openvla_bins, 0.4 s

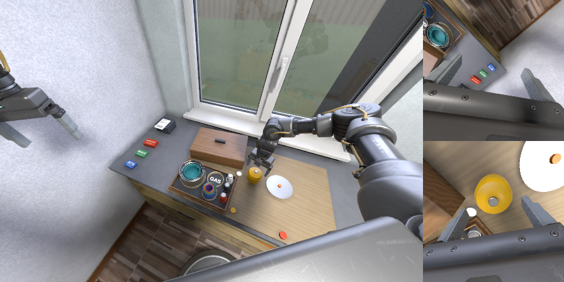R 252 152 780, 0 69 72, 75 48 -46, 98. L -413 -8 362, 0 69 72, -98 16 -15, 110. Base. Camera 777, 0 -69 -72

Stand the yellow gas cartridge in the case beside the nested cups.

128 134 134 128 128 128 226 128 128 128 128 128 128 255 128 128 128
